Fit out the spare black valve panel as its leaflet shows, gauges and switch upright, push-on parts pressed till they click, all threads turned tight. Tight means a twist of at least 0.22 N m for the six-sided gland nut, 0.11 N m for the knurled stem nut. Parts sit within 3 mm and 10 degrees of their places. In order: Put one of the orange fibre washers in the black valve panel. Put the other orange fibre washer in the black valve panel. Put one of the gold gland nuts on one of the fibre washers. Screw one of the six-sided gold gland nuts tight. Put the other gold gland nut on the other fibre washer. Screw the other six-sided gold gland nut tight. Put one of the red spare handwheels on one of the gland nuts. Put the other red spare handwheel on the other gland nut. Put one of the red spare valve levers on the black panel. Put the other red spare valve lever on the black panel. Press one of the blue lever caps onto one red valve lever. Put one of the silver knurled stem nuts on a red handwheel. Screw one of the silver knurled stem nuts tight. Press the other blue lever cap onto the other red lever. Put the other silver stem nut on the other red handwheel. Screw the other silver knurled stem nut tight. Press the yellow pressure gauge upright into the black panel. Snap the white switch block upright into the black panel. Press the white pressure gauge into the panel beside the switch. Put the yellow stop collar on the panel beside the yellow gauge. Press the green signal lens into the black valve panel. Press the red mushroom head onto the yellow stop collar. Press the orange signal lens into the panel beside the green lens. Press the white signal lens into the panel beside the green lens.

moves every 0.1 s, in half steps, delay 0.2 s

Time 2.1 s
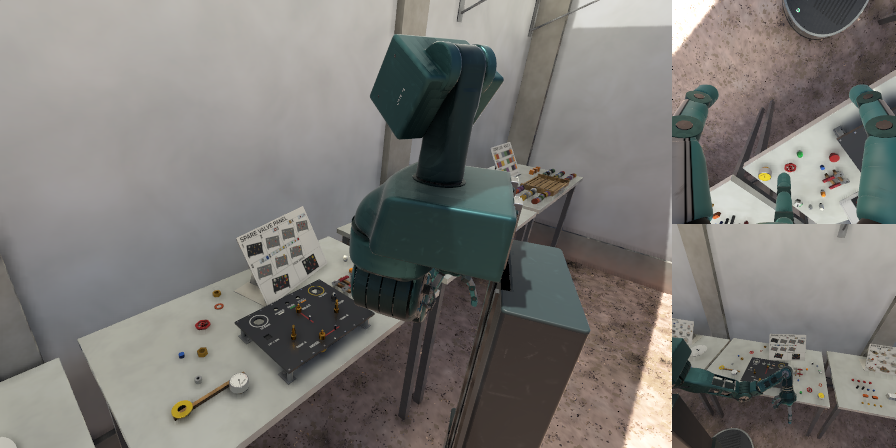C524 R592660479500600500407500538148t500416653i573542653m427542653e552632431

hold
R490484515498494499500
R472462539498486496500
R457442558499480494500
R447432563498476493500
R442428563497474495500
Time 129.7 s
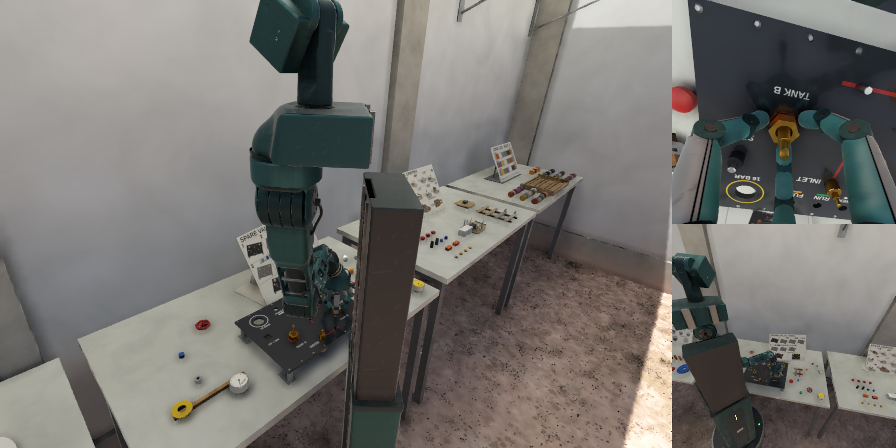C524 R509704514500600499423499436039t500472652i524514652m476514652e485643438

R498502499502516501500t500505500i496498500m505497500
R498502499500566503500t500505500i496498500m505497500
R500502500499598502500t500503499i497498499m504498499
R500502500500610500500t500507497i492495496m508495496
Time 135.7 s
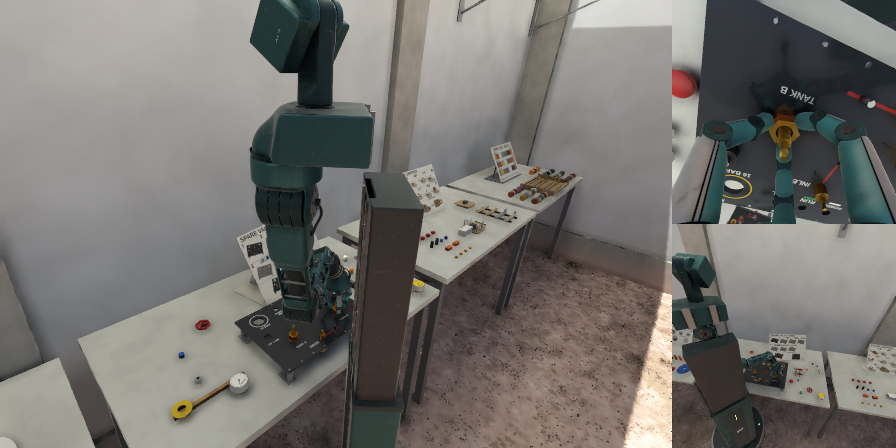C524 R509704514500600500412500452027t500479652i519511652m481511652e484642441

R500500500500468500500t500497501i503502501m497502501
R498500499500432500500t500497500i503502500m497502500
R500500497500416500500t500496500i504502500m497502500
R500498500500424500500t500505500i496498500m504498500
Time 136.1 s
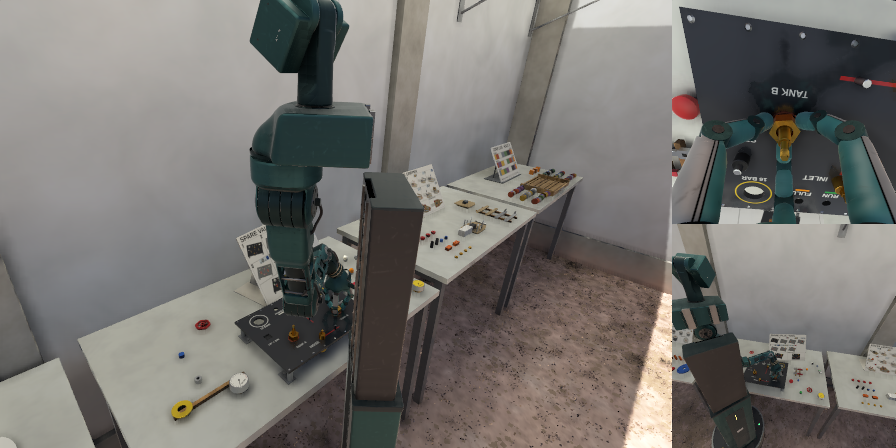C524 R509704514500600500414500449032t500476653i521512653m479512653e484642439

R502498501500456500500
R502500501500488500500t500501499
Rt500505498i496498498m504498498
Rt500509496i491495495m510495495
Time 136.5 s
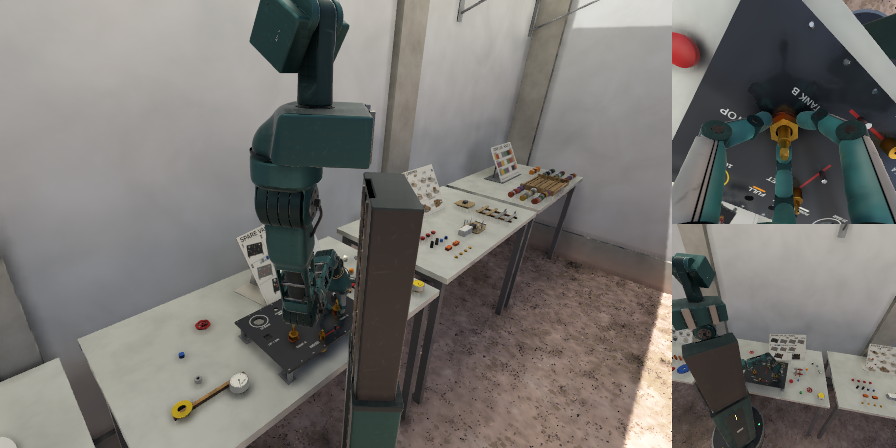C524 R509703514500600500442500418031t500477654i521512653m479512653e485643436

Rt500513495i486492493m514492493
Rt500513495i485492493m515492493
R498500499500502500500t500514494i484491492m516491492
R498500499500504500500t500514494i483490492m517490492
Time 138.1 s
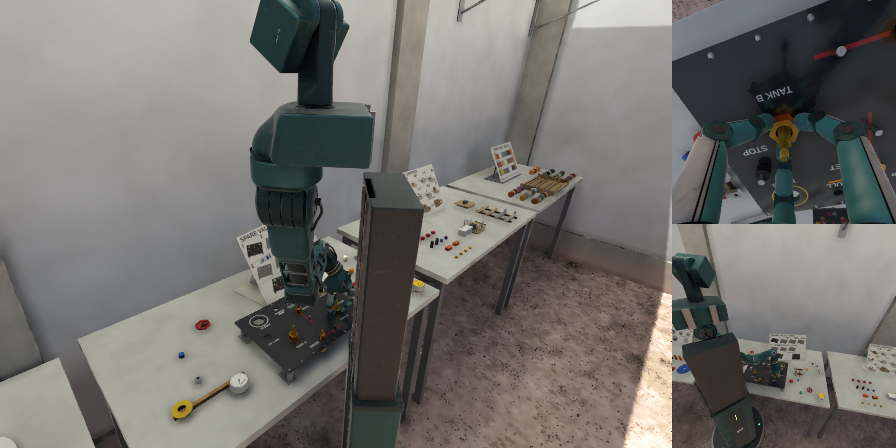C524 R509704515501600500401501511026t500479652i519511652m482511652e484637451

hold
hold
hold
Rt500509496i488493494m511493494
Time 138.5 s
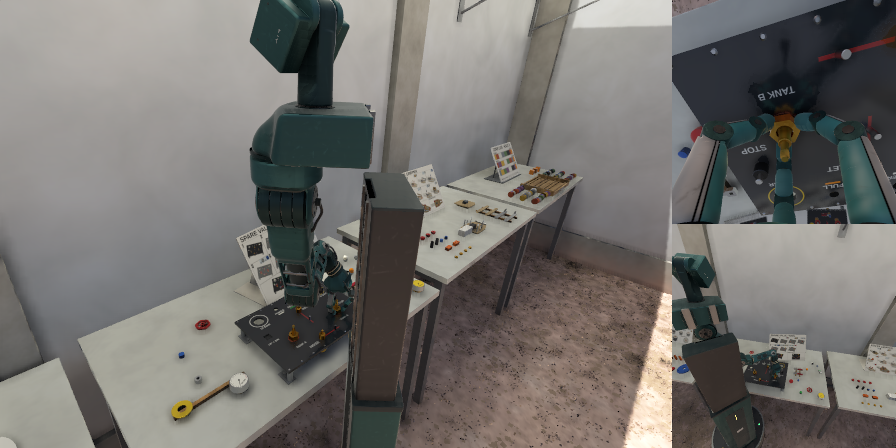C524 R509704514500600500400500498026t500480652i519511652m482510652e484638449

Rt500503499i496498499m504498499
Rt500499500i501500500m499500500
Rt500499500m499501500
Rt500498500i501501500m499501500
Rt500498500i502501500m498501500
Rt500495500i504502500m496502500
hold
Ri502501500
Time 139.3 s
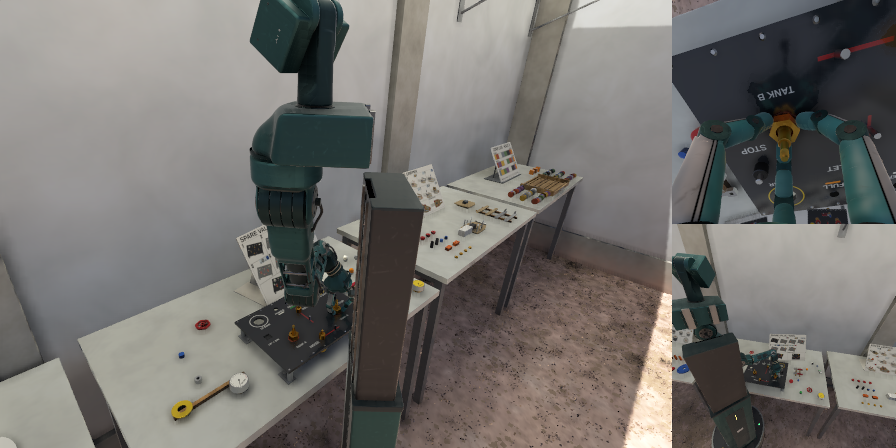C524 R509704514500600500400500499032t500476653i522512652m479512652e484638449

Rm498501500
R500496500t500499500
R500480500
R498460499t500497500i503501500m497501500
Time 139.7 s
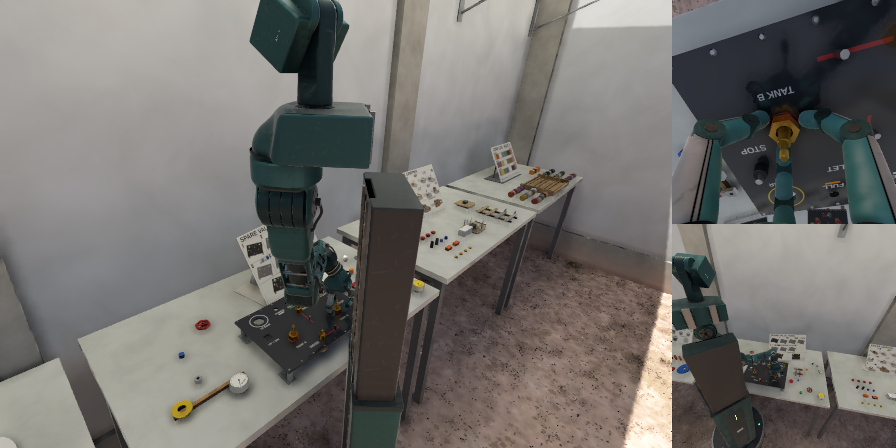C524 R509704514500600500400500499039t500472653i524514652m476514652e484638449

R498436499t500492500i507504500m493504500
R490424499500496500500t500488500i511506500m489506500
R454440498500480500500t500490500
R417468496500464500500
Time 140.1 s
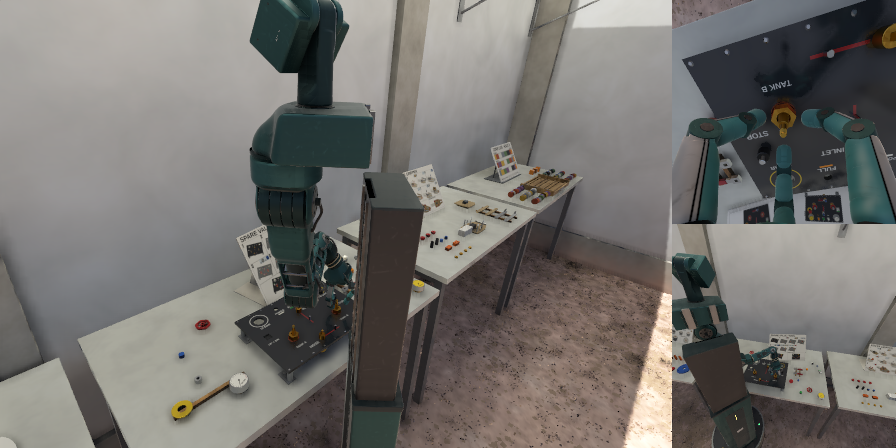C524 R509694514500600501400500499049t500467653i528516652m472516652e484639448

R395490495500456500500
R390504494499452502500
R390510494499452502500
R393512494500452500500
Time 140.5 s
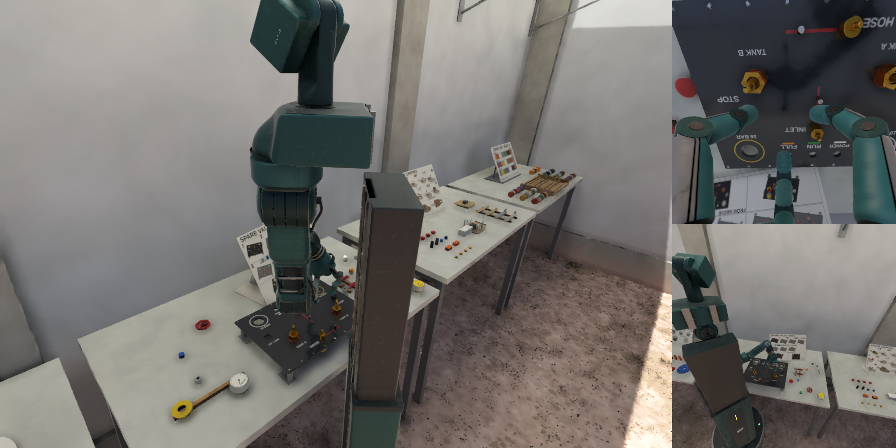C524 R488688513500600501405500468065t500459653i535520652m464521652e477641442

R395512495500452500500
R393514494499452502500
R392512495499452502500
R390512494500452503500
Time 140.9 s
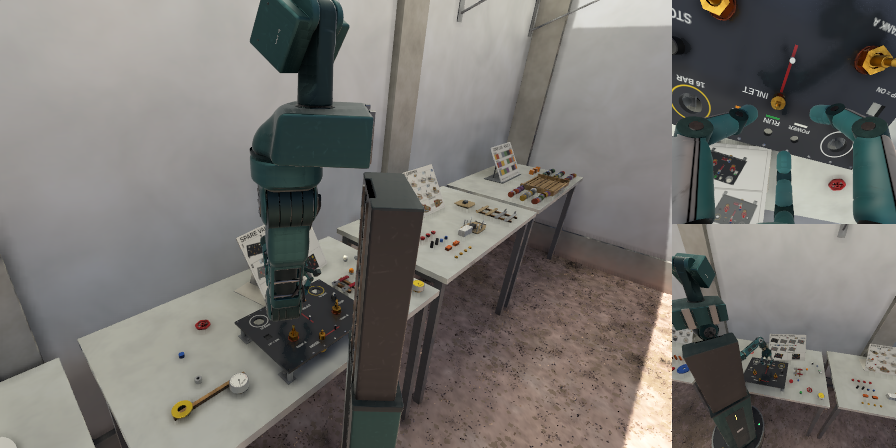C524 R466690512501600500422501437066t500459653i535520652m464521652e471642439

R392512495500454503500
R393514494500456503500
R393512494502456501500
R393512494500456500500
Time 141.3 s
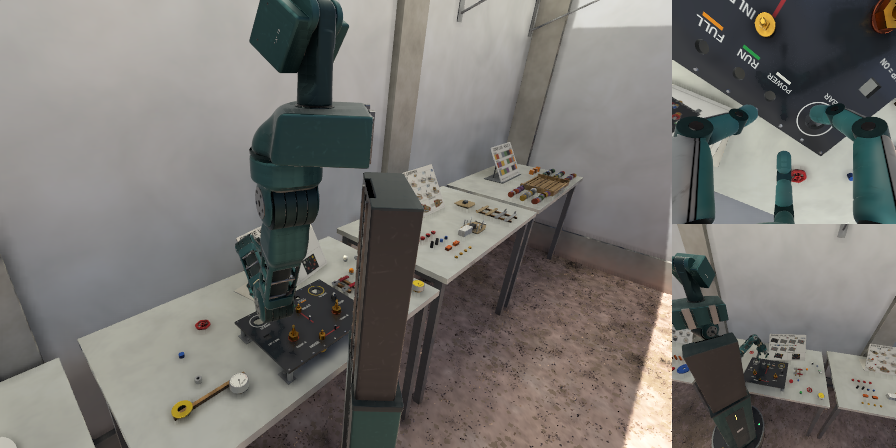C524 R442693511500600500448500415066t500459653i535520652m464521652e465641438

R392510495499456502500
R392512495500458503500
R393512494500460503500
R393512494502460501500
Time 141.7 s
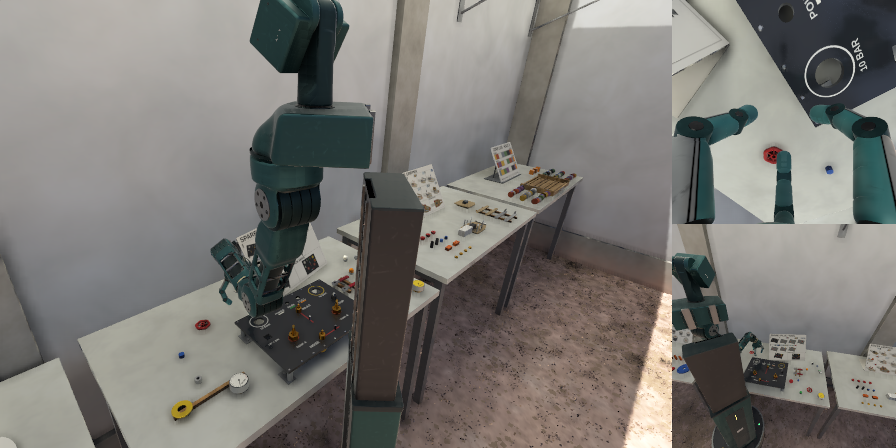C524 R422695510501600500474500403066t500459653i535520652m464521652e459639440

R395510495502462501500
R400510495499466502500
R416510495499472502500
R437508497502478501500
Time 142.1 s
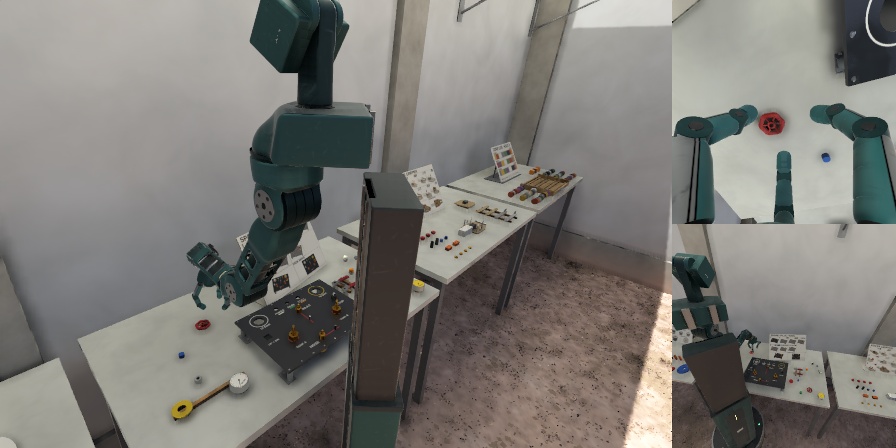C524 R397698508501600500506499400066t500459653i535520652m464521652e445632445

R464502499502488501500
hold
hold
R503500500
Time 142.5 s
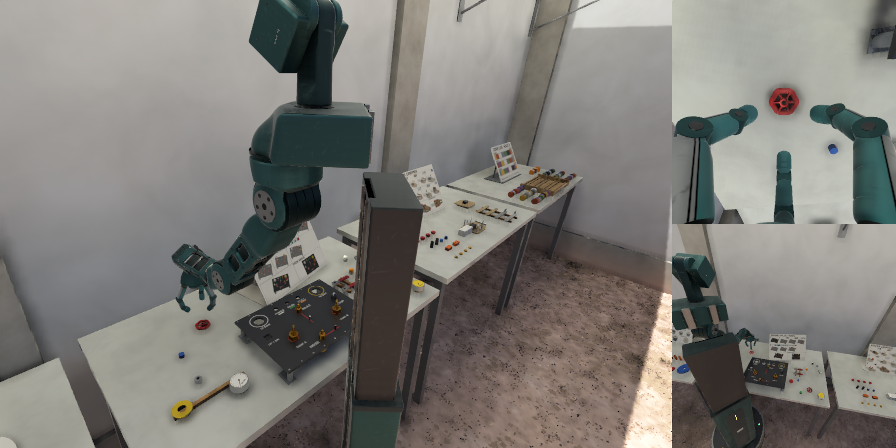C524 R388699508501600500516500401066t500459653i535520652m464521652e439628448

hold
hold
R500506500
R500518500e500518500
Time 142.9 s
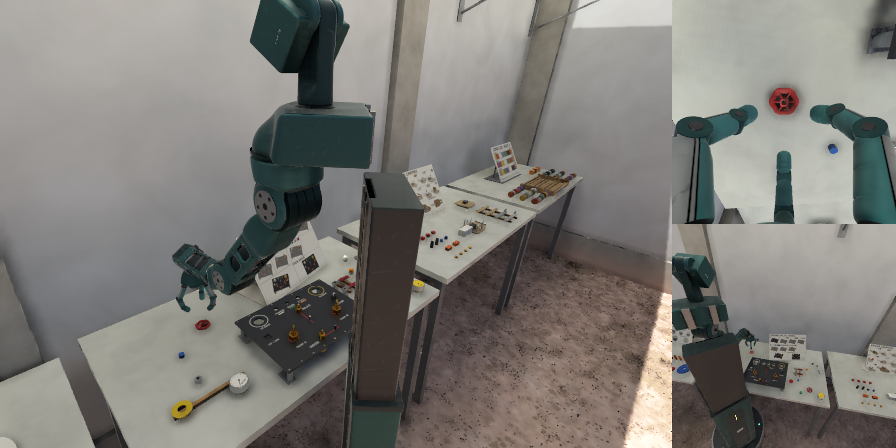C524 R388699508500600500516500401066t500459653i535520652m464521652e439628448

R500534500e500536500
R500544500e500546500
R500540500e501544498
R500528500e501534498
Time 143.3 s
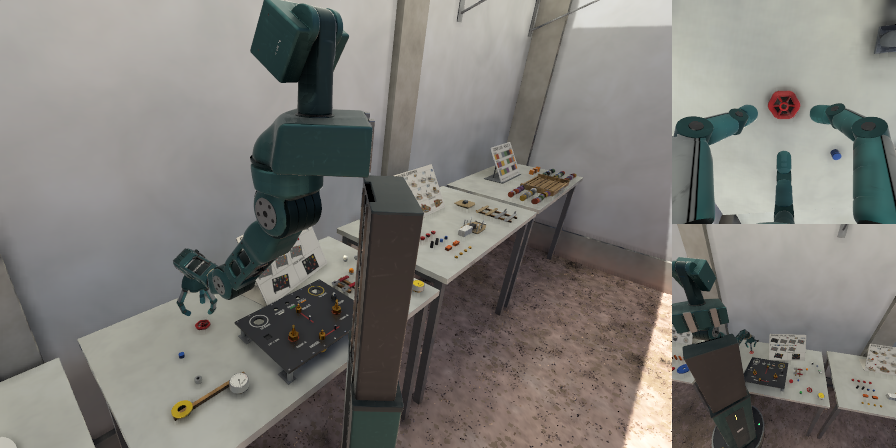C524 R388705508500600500516500401066t500459653i535520652m464521652e439631448

R500512500e500516500
hold
R500500500
hold
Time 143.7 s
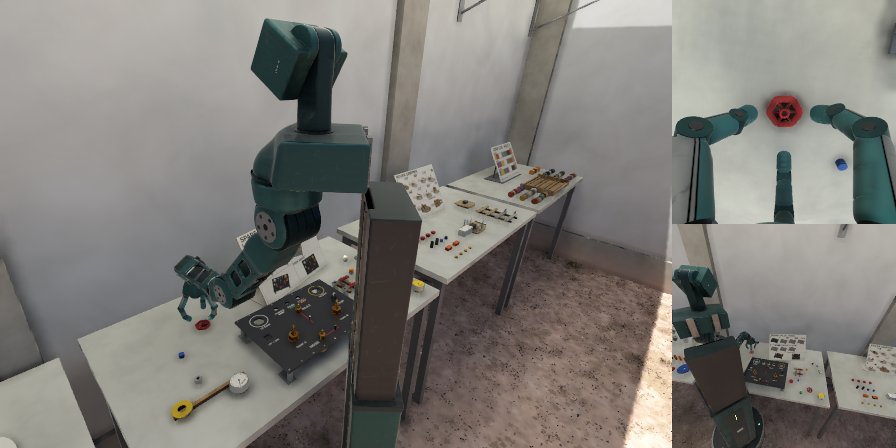C524 R388709508500600500516500401066t500459653i535520652m464521652e439638448

hold
R500512500
R501524498
R501532498
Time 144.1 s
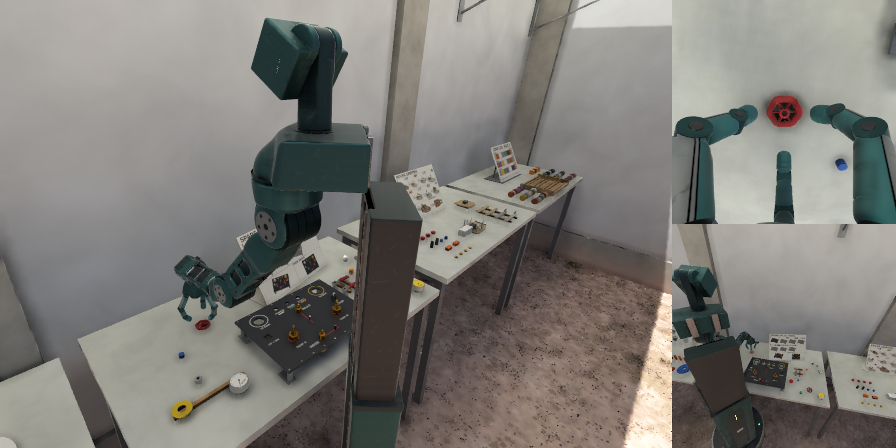C524 R388710508500600500516500401066t500459653i535520652m464521652e439638448

R501534498
R500532500
R500528500
R498520499
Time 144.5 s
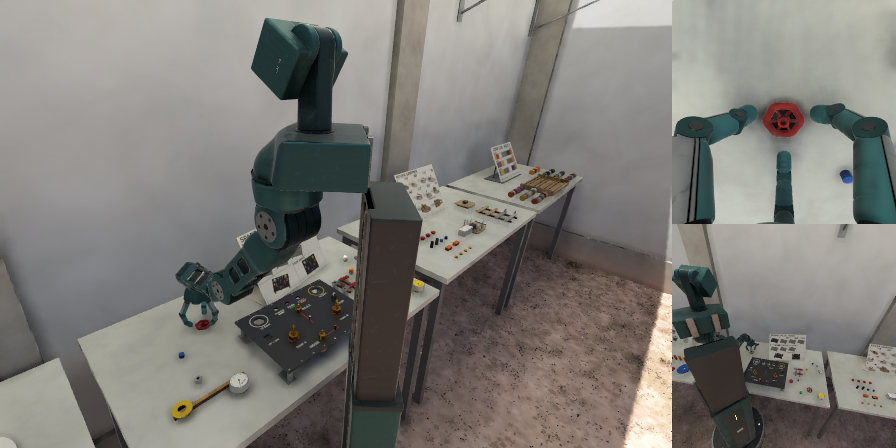C524 R389717507500600500516500401066t500459653i535520652m464521652e437635450

R500514497
R500506500
hold
hold
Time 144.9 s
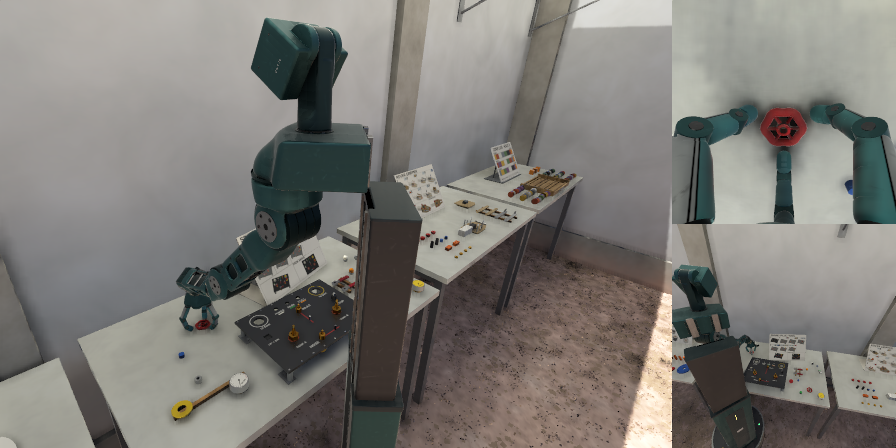C524 R388720507500600500516500401066t500459653i535520652m464521652e436634451

Rt500503500i498499501m502499501
Rt500505500i496498501m504498501
Rt500505500i496498500
Rt500505500i495497500m505497500
Rt500505500i495497500m505497500
R500504500500500500500t500505500i496497500m505497500
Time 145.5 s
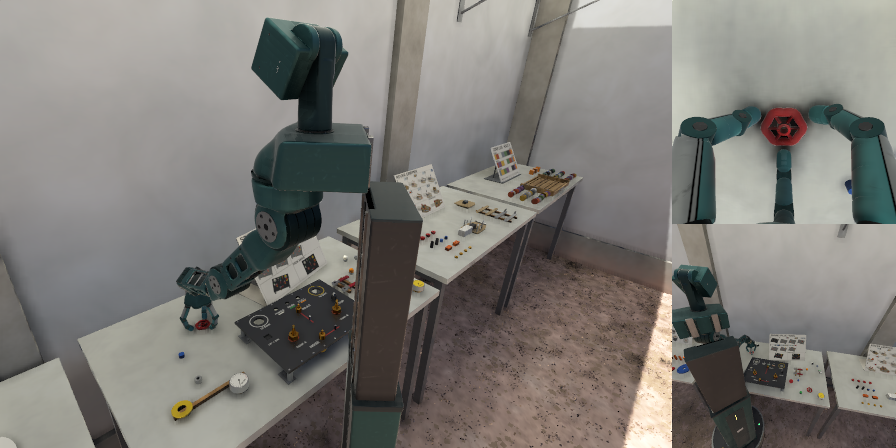C524 R388720507500600500516500401060t500463653i533519653m466519653e436633451

Rt500505500i495497500m505497500
Rt500499500i499500500m505497500
R503504500t500504498i494497498m506497498
Rt500509497i489494496m511494496
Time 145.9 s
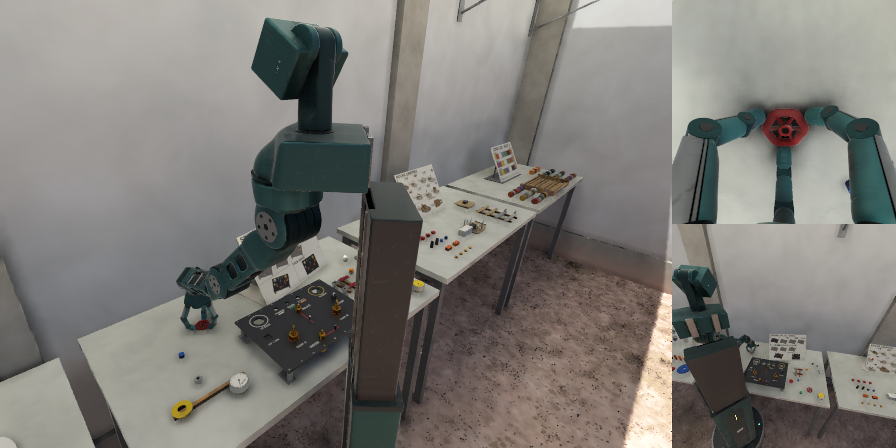C524 R388720507500600500516500401051t500468653i530517653m470517653e435633451

Rt500513496i485491494m514492494
hold
Rm514492495
hold
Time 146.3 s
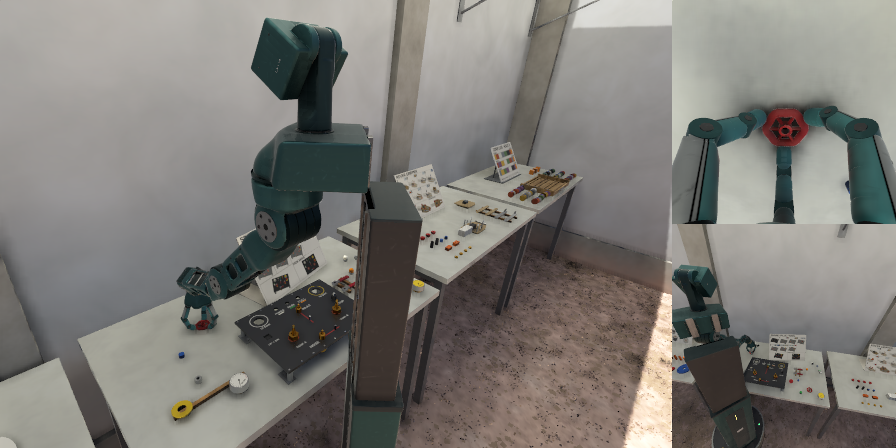C524 R388720508500600500516500401048t500469652i529517652m472516652e436634451

hold
R500484500
R500462500
R499434502
R501420498
R501416498
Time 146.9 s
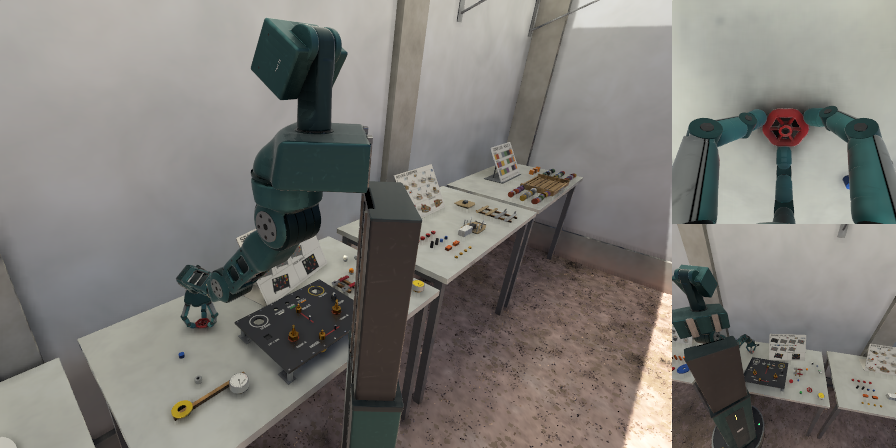C524 R388715508500600500516500401048t500469652i529517652m472516652e439637448

R498420499
R500434500
R499452502
R500474500
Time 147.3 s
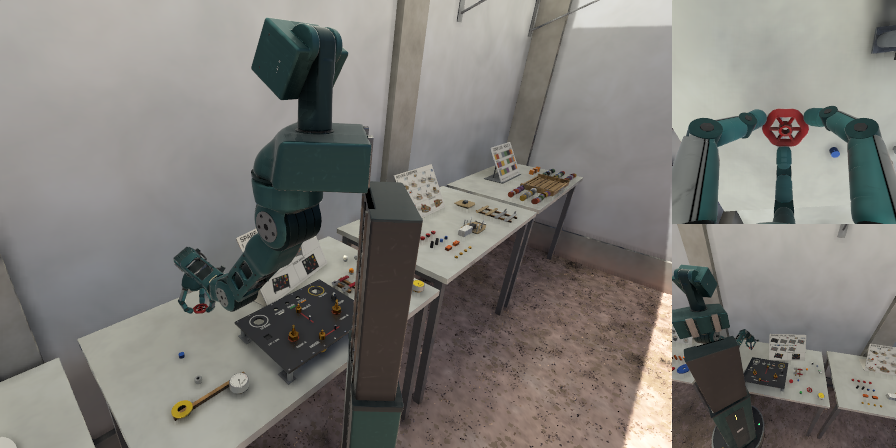C524 R388698507499600500516500401048t500469652i529517652m472516652e441640446

hold
hold
hold
hold
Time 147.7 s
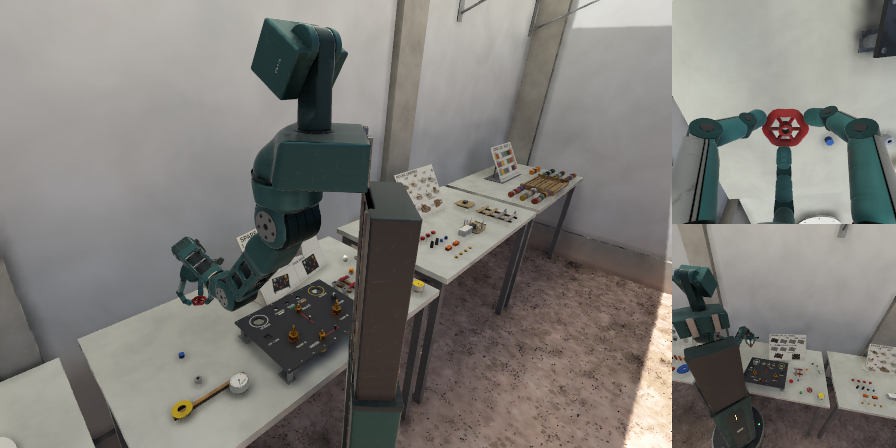C524 R388693507500600500516500401048t500469652i529517652m472516652e441639446

B496500505
B490500513
B483500523
R504496498 B475499533
B468499543
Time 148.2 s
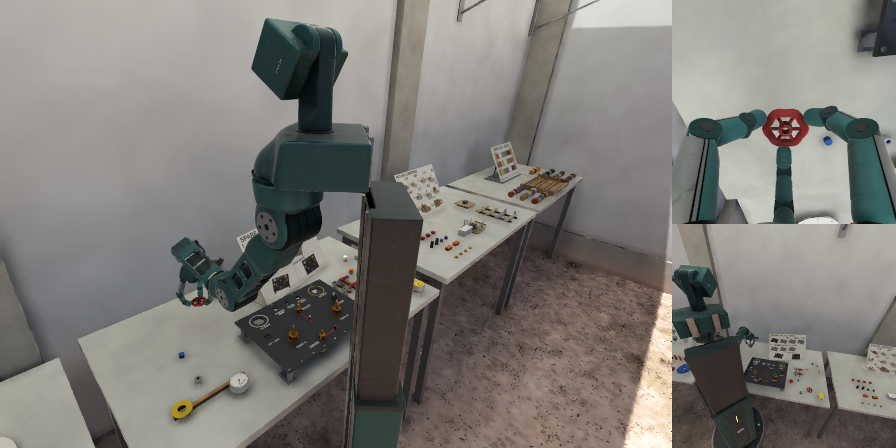C524 R388693505500600500518500402048t500469652i529517652m472516652e444639445

B462498551
R501498498 B456498558
B451497564
B446496570
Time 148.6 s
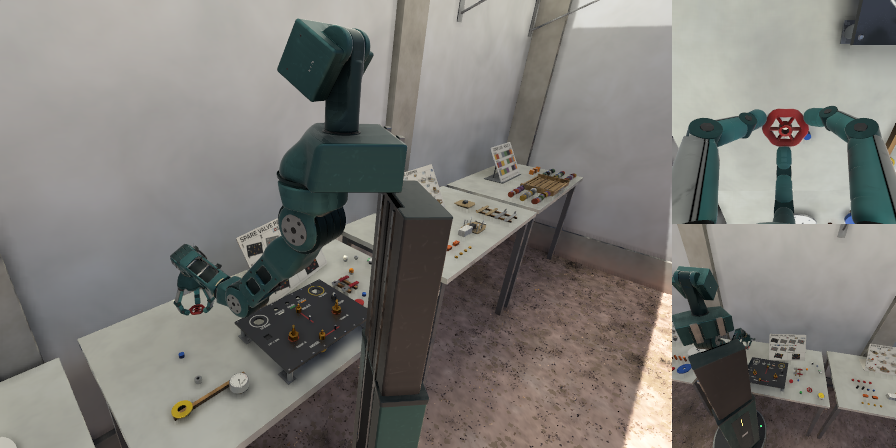C524 R392693490500600500531500405048t500469652i529517652m472516652e455639437

B443496575
B439495577
B437495580
R500500500 B436495582
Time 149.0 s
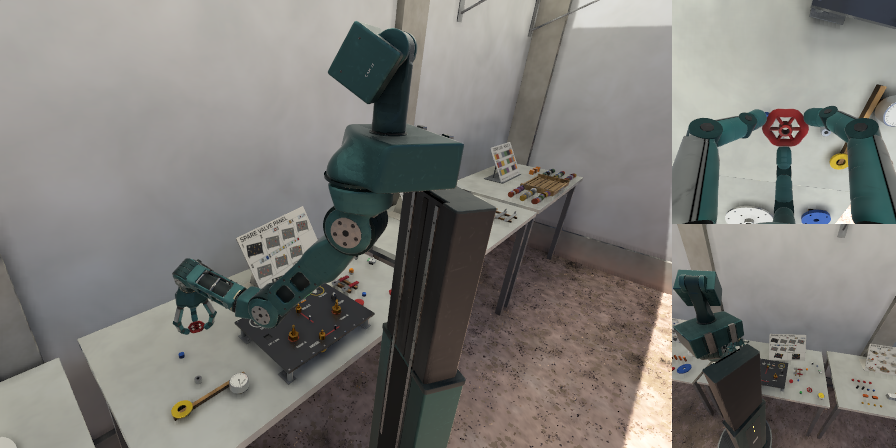C524 R399693471500600500547500412048t500469652i529517652m472516652e469639431

B435495582
B436495582
B437495580
B439495578
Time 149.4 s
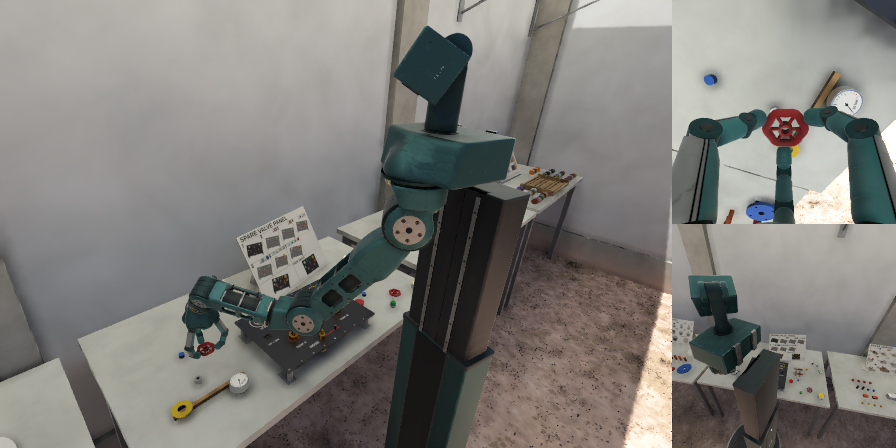C524 R415693448500600500567500426048t500469652i529517652m472516652e492639426

B442495574
B446496568
B450496562
R496502502 B454497556
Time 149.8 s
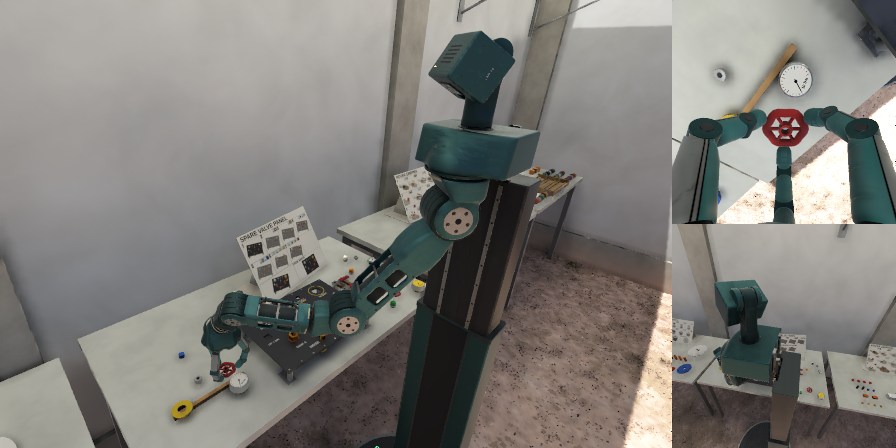C524 R438693428500600500584500446048t500469652i529517652m472516652e520639428

B460497549
R499500502 B467498540
B474498532
B481499523
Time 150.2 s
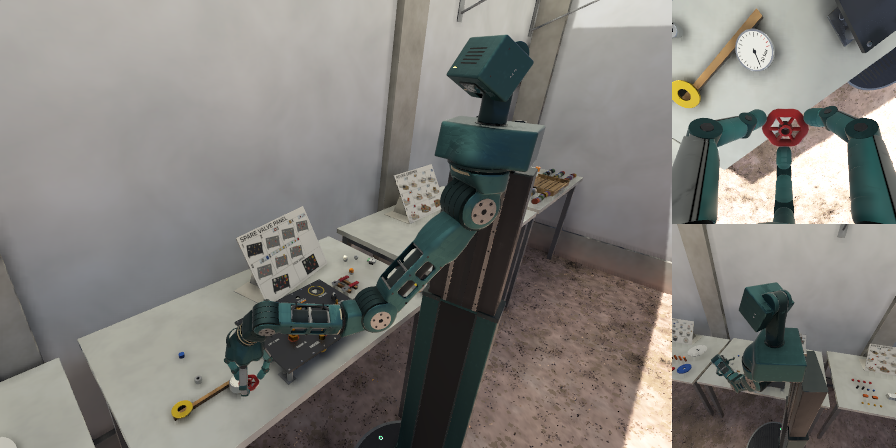C524 R454693420500600500592500461048t500469652i529517652m472516652e535639432

R496502499 B488499515
hold
B499499498
B500499489
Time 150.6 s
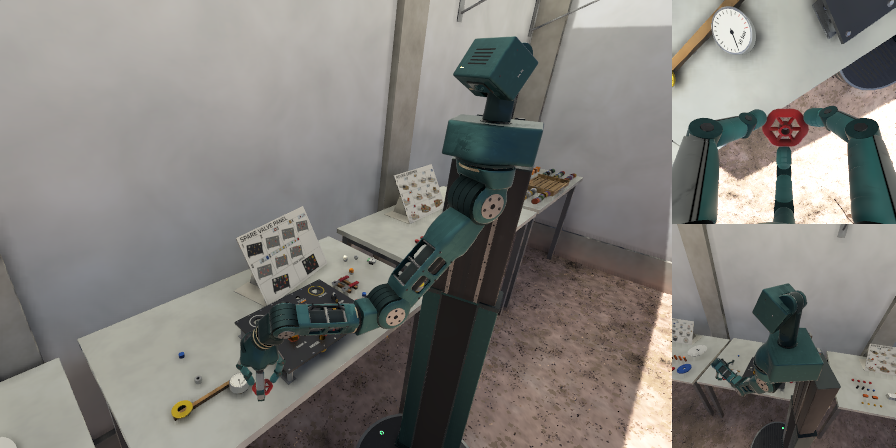C524 R461693419500600500594500466048t500469652i529517652m472516652e539639435

B500499479
R500500503 B501499469
B500499461
Rm514493495 B500499452
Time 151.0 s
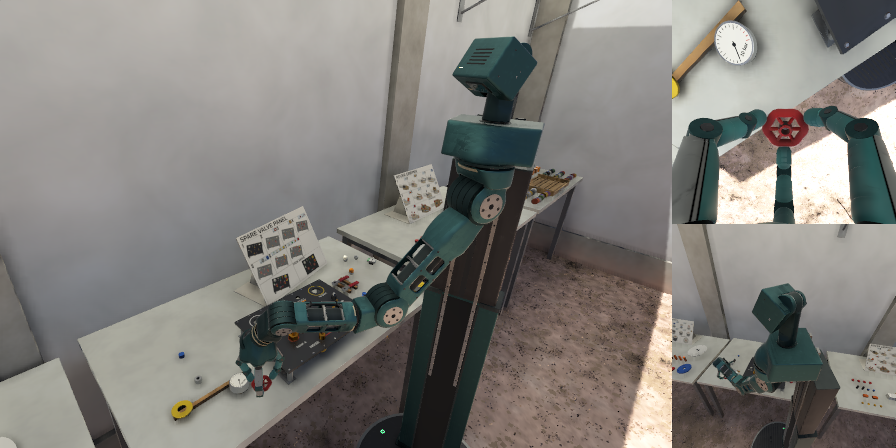C524 R458693425500600500592500462048t500469652i529517652m472516652e537639438

R499498502m514493495 B500499444
Rm514493495 B500499437
Rm514493495 B500499431
R502500501m514493495 B500499426
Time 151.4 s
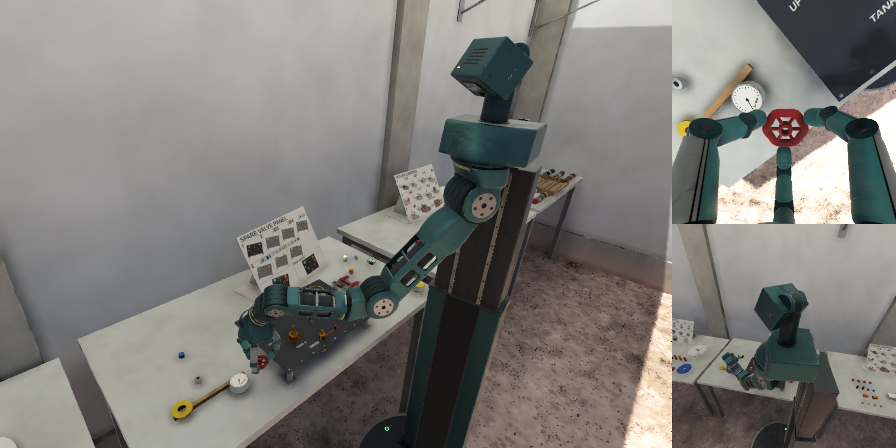C524 R453693446500600500586500449048t500469652i529517652m472516652e532639448

Rm514493495 B499499422
Rm514493495 B499499420
Rm514493495 B499499417
R502500501i486491495m515493495 B499499416
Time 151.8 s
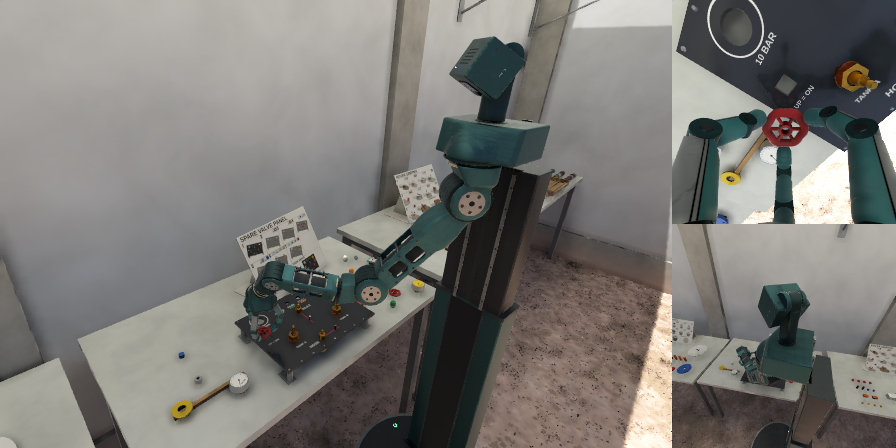C524 R451693479500600500572500431048t500469652i529517652m472516652e529639464

Ri486491495m515493495 B499499417
Ri486491495m515493495 B500499418
Ri486491495m515493495 B499499422
Ri486491495m515493495 B499499426
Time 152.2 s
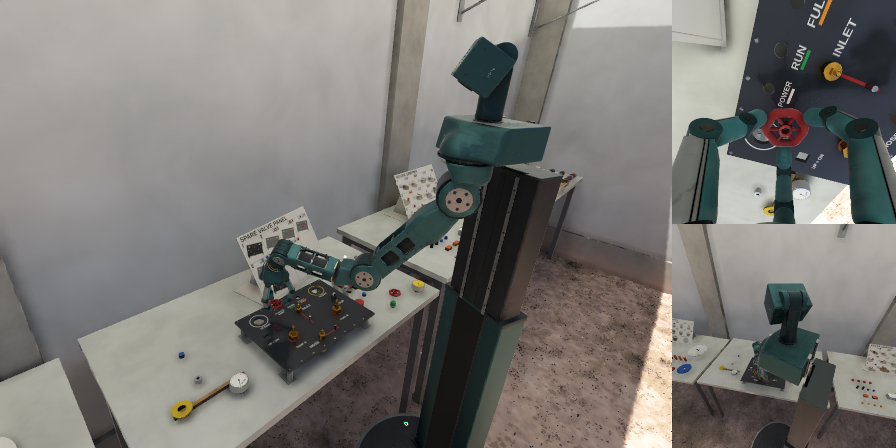C524 R458693515500600500553500415048t500469652i529517652m472516652e530639481

Ri486491495m515494495 B499498431
Ri486491495m515494495 B499498436
R498498499i486491495m515494495 B499498443
Ri486491495m515494495 B499498450
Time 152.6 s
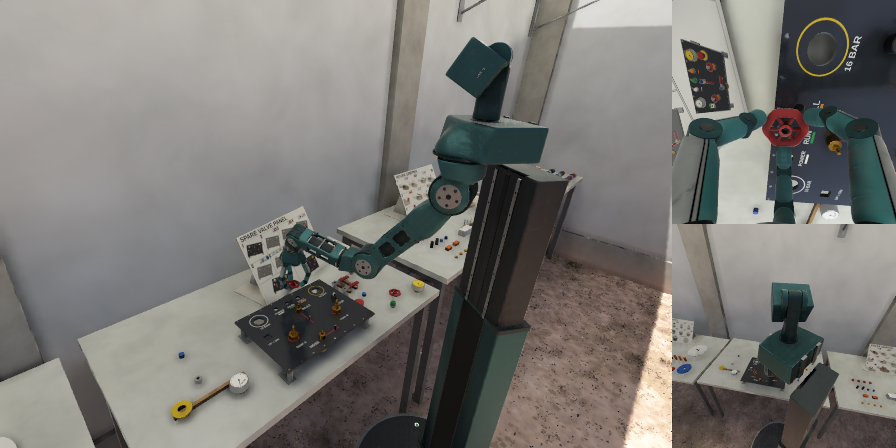C524 R471693544500600500534500406048t500469652i529517652m472516652e534639494

Ri486491495m515494495 B499498459
R500500497i486491495m515494495 B499498468
Ri486491495m515494495 B499498476
R500500497i486491495m515494495 B499498486
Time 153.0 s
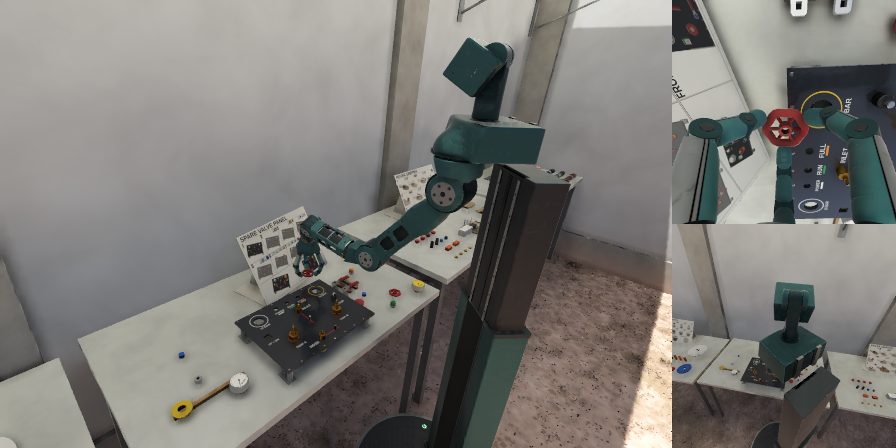C524 R482693561500600500520500402048t500469652i529517652m472516652e537639502

R497500497i486491495m515494495
Ri486491495m515494495
Ri486491495m515494495
Ri486491495m515494495
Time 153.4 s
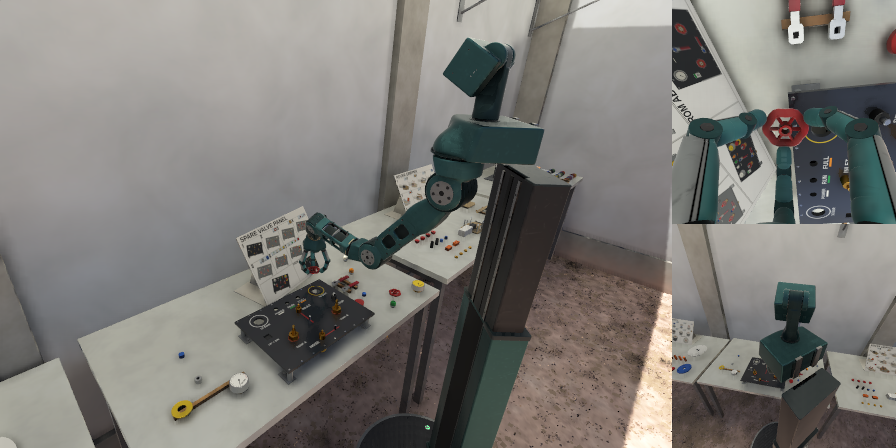C524 R485693564500600500517500401048t500469652i529517652m472516652e538639504

Ri486491495m515494495
Ri486491495m515494495
Ri486491495m515494495
Ri486491495m515494495
Ri486491495m515494495
Ri486491495m515494495
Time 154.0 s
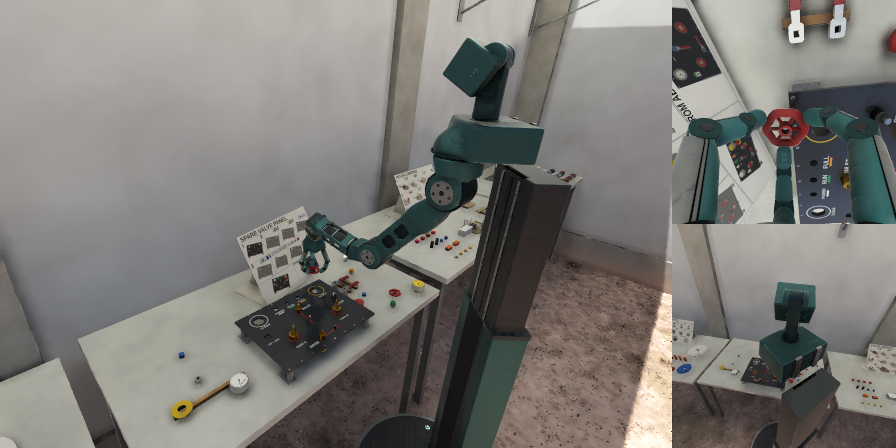C524 R485693564500600500517500401048t500469652i529517652m472516652e538639504

Ri486491495m515494495 B500500500
R496496473500496500500i486491495m515494495
R491492435500490500500i486491495m515494495
R487490406500486500500i486491495m515494495
R486488392500482500500i486491495m515494495
R486488389500480500500i486491495m515494495
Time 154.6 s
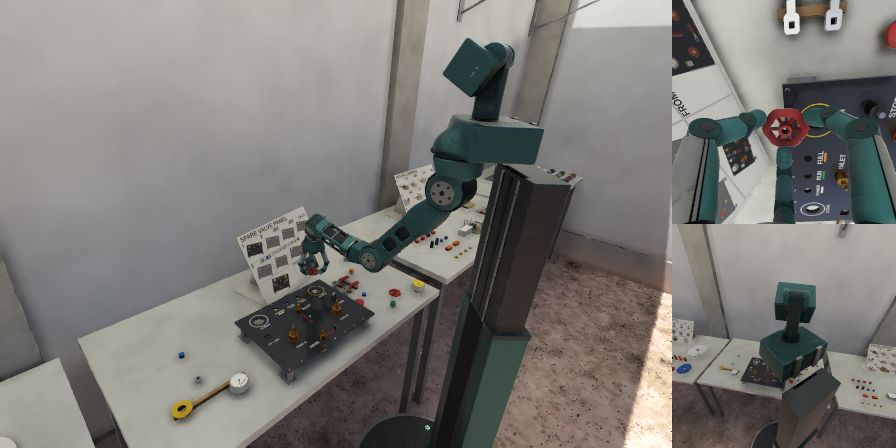C524 R484692558500600500520500402048t500469652i529517652m472516652e539642500

R485490391498480499500i486491495m515494495
R485490391498480499500i486491495m515494495
R485488391498478499500i486491495m515494495
R485488391498476499500i486491495m515494495
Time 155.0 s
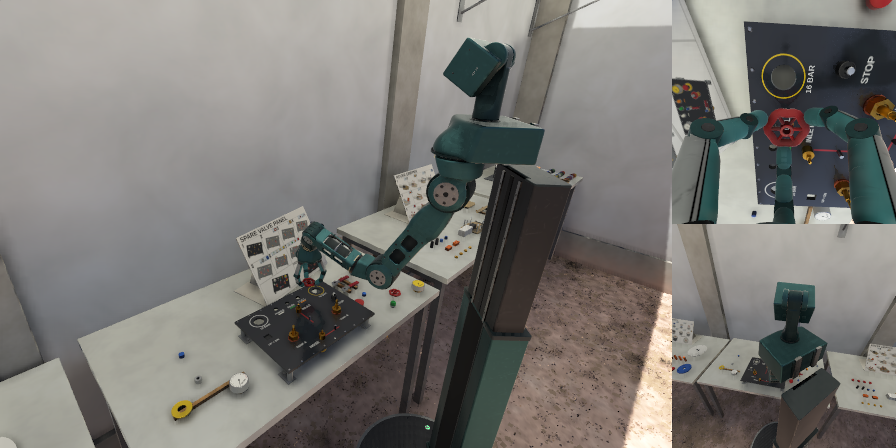C524 R481690532500600501535501406047t500471652i529517652m472516652e545649485

R485488391497476500500i486491495m516494495
R486488389497474500500m516494495
R485488391500474500500t500509497m516495495
R483492392500474500500m516495495
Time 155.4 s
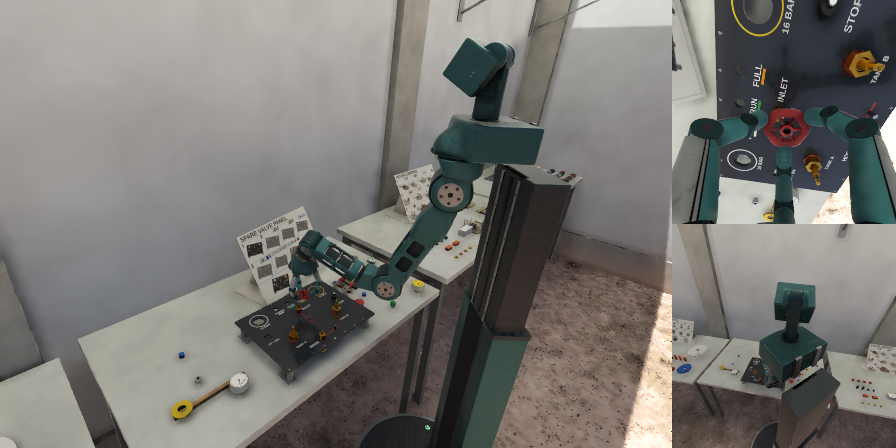C524 R478687509500600500551500414047t500471652i530517652m472516652e548651476

R485498393497474500500m516495495
R489510410497478500500m516495495
R491520435498484499500m516495495
R494518464498490499500m516495495
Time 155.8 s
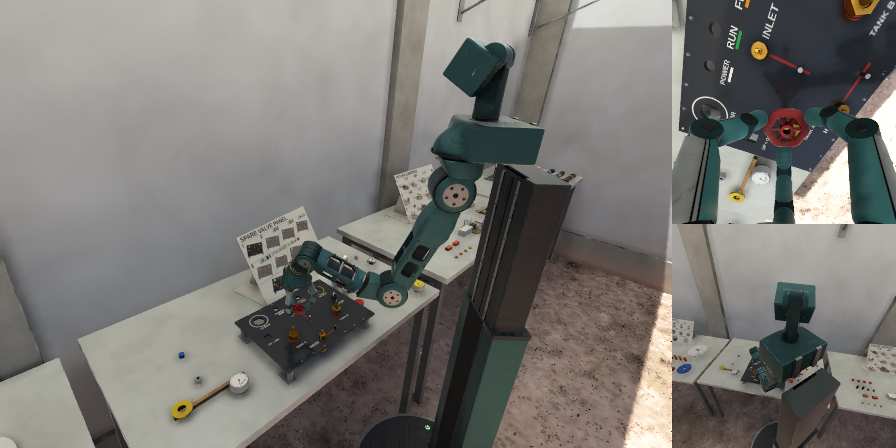C524 R475686486500600500567500425047t500471652i530517652m472516652e549652470

Rm516495495
Rm516495495
R502500501m516495495
Rm516496495
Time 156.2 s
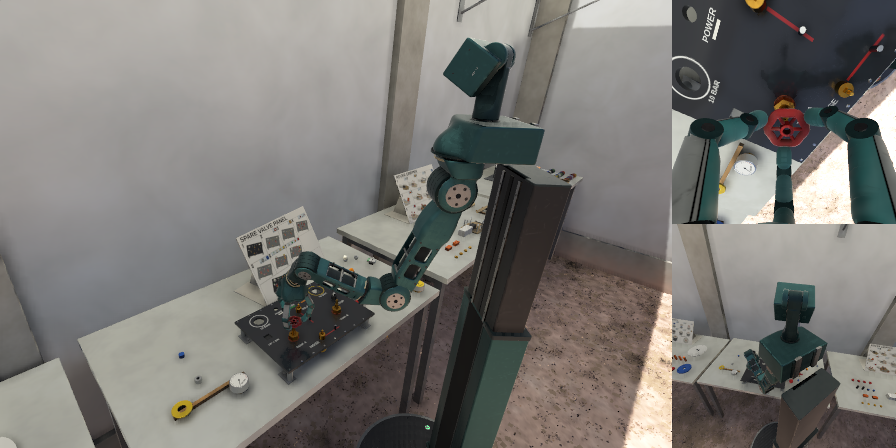C524 R474689479500600500571500429047t500471652i530517652m472516652e549652468

R498502499500498500500i485492495m516496495
R497508500500494500500t500508497i485492495m516496495
R496510502500494500500i485492495m516496495
R499512502500496500500i485492495m516496495
